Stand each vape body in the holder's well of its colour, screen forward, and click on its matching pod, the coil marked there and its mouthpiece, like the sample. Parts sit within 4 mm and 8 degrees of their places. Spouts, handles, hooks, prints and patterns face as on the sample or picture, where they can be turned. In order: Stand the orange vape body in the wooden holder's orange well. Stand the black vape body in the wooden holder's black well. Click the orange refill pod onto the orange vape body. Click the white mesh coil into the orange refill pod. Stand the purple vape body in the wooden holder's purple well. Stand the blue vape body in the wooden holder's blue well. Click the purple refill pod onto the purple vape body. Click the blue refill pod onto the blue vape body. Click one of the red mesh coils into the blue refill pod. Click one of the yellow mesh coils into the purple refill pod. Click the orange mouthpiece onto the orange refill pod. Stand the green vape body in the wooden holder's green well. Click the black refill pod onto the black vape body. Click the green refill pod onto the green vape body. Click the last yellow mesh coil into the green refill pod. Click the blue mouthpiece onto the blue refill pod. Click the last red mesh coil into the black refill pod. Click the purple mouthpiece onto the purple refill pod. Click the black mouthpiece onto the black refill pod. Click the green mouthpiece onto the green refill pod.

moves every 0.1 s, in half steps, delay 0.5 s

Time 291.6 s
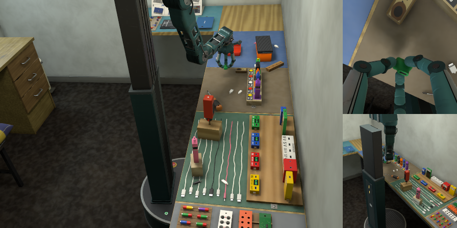C538 R556767701500600501487501401021t500483652i516509652m482511652e513708631

R588458490500504500500
R577464490
R557478491500502500500i488495494
R538492494500502498500i488495494
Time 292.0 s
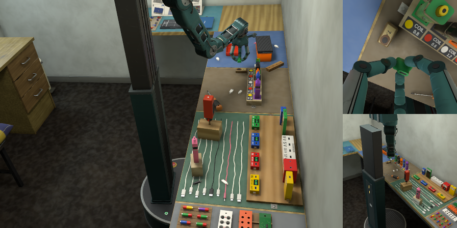C538 R575756698499600500484500401021t500483652i516509652m482511652e525702636

R518500497i488495495
Ri489495495
Ri489495495m511495495
Ri488495495m511495495
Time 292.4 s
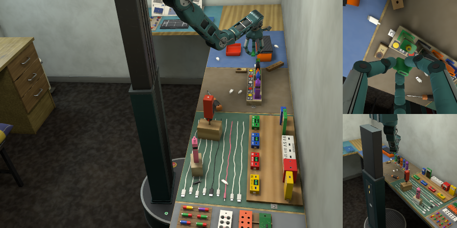C538 R594747696499600500482500402021t500483652i516509652m482511652e537694640

Ri488495495m511495495
R500506500i488495495m511495495
R500514500496502503500i488495494m511495495
R500524500i488495494m511495495
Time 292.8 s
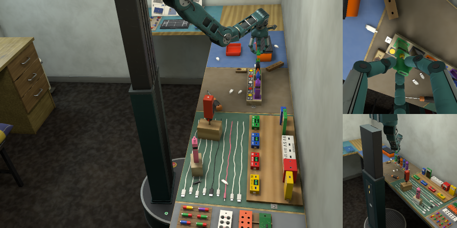C538 R599746695500600500481500402021t500483652i516509652m482511652e541692641

R500528502496502503500i488495494m512495495
R500530500i488496495m512495495
R500522500i488496495m512495495
R500520500i488496495m512495495
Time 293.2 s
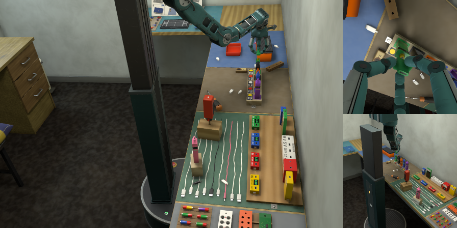C538 R599747695500600500481500402021t500483652i516509652m482511652e541691641

R500522500i488496494m512495495
R500518500i488496494m512495495
Ri488496494m512495495
Ri488496495m511495495
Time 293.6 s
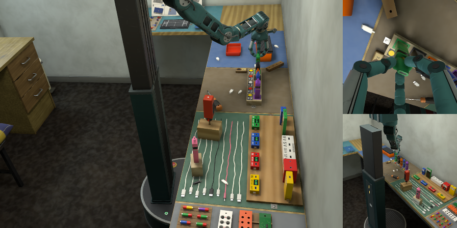C538 R599752695498600498480497402021t500483652i516509652m482511652e542690642

Ri488496495m511495495
Ri488496495m511495495
Rt500512494i481492490m519490490
R498508498t500520489i471486481m529485482
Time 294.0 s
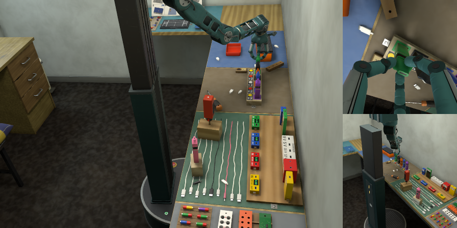C538 R599756696498600498479497402021t500484652i516509652m482511652e543690642

R498512498t500522487i469485478m531484479
R498512498t500521488i469485479m531484479
R497516496i469485479m531484479
R497522496i469485479m531484479
R495526495i469485479m531484479
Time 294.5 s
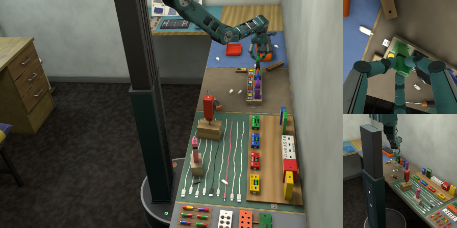C538 R599756696498600498479498402021t500484651i516509652m482510652e543690642

R495532495i469485480m531484480
R495538493499500504500t500521488i471483479m529483481
R493540493
R493544493
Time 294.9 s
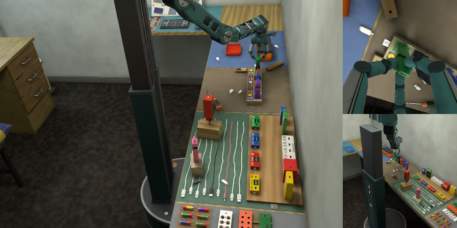C538 R599756696499600498479498402019t500485651i515509651m483510651e543690642

hold
hold
R497522496498500502500t500516491i477487486m523487487
R500506500500500500500t500505498i492495497m508495497
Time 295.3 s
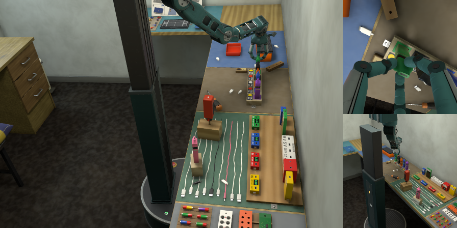C538 R599757696499600499479499402018t500486650i515509651m483510651e543689642

R500504500t500499500i499500500m500500501
R500504500i501500500m499500500
Rt500499499i501500499
Rt500498499i501501499m499501499
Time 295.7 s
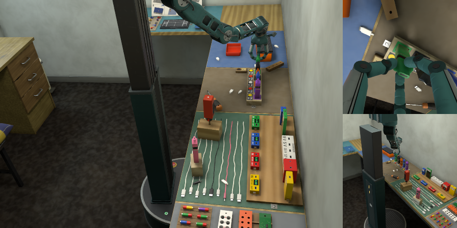C538 R599757696499600499479499402018t500486650i515509650m483510650e543689643

Rt500493500i504502500m496502500
Rt500491502i506503501m494503501
Rt500492502
Ri503502501m498501501
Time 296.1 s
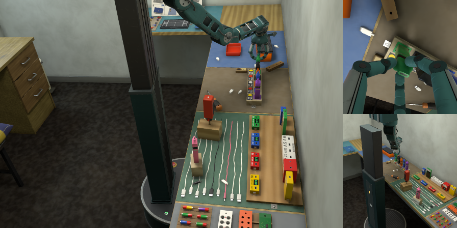C538 R599756696499600499479499402022t500484651i517510651m481511652e542690642

R498494498t500492501i506503501m495503501
R498486498t500488501i510506501m491505501
R500474498t500484500i514508500m487508500
R499460496t500483500i516509500m485509500
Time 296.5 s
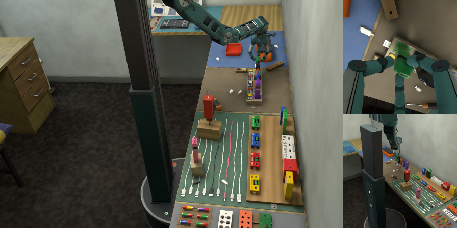C538 R599757696499600499479499402032t500478651i521512651m477513651e542690642

R492450489t500484500i514508500m486508500
R478444475t500490500m491505500
R459442462i505503500
R446444454
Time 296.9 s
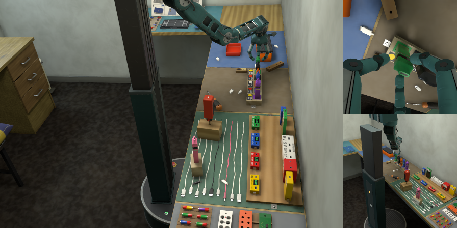C538 R599756696499600499479499402048t500468653i527516652m471516653e542691641

R442448457
R449456462
R461468472
R475480484
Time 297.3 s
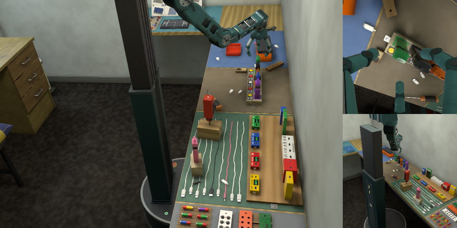C538 R596744692499600500479499402088t500448653i545526653m455526653e537696637

R487488492
hold
hold
hold
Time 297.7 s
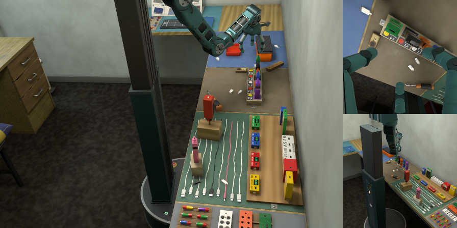C538 R585734684500600500479500402090t500447652i546526653m454526653e530701632

hold
hold
hold
hold
